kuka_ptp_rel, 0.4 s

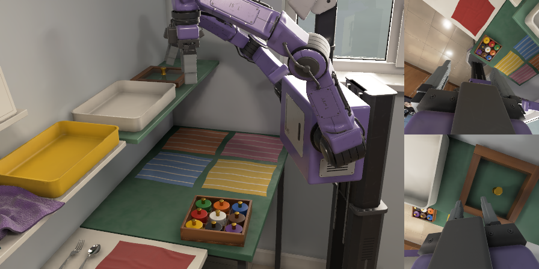R joints 143 70 71 87 -32 -128 58, 498 -439 1230, 34 4 -94, 9 -100 -1, 43. L joints 160 10 27 50 47 -155 81, 474 215 1371, 0 0 -100, 0 -100 0, 94. Torso joints 732. Base. Camera 557 1340 1709, -9 -91 -41, -99 11 -3

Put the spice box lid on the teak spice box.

R: PTP_REL {A1 -5.90, A2 1.58, A3 2.91, A4 -5.90, A5 -6.20, A6 3.29, A7 -7.30}
L: PTP_REL {A1 0.15, A2 0.26, A3 0.21, A4 0.60, A5 -0.96, A6 0.88, A7 -0.56}
SET_torso({t1 1.5})
